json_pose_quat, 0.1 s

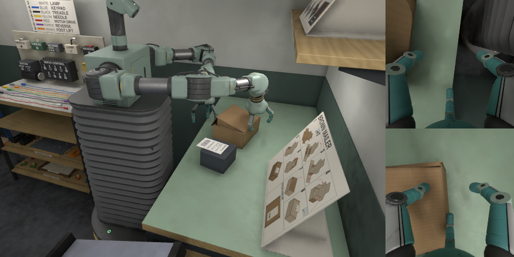R 644 85 97, 13 38 -91, 58 -78 -24, 88, tips 0 -52 147, 45 26 147, -45 27 147. L 383 155 38, 3 -16 -99, -88 -48 5, 114, tips 0 65 147, 56 -32 147, -56 -33 147. Base. Camera 571 -1003 645, -19 85 -49, 98 22 1
{"right": {"position": [0.644, 0.085, 0.097], "rotation": [0.166, -0.934, -0.289, -0.124], "gripper": 0.088, "thumb": [0.000, -0.052, 0.147], "index": [0.045, 0.026, 0.147], "middle": [-0.045, 0.027, 0.147]}, "left": {"position": [0.383, 0.155, 0.038], "rotation": [0.063, 0.858, -0.506, 0.056], "gripper": 0.114, "thumb": [0.000, 0.065, 0.147], "index": [0.056, -0.032, 0.147], "middle": [-0.056, -0.033, 0.147]}, "base": [0.000, 0.000, 0.000]}

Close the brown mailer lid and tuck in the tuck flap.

{"right": {"position": [0.644, 0.085, 0.098], "rotation": [0.172, -0.935, -0.284, -0.124], "gripper": 0.087, "thumb": [0.000, -0.052, 0.146], "middle": [-0.046, 0.025, 0.147]}, "left": {"position": [0.383, 0.155, 0.033], "rotation": [0.039, 0.858, -0.505, 0.084], "gripper": 0.129, "thumb": [0.000, 0.070, 0.147], "index": [0.065, -0.038, 0.145], "middle": [-0.061, -0.036, 0.147]}}
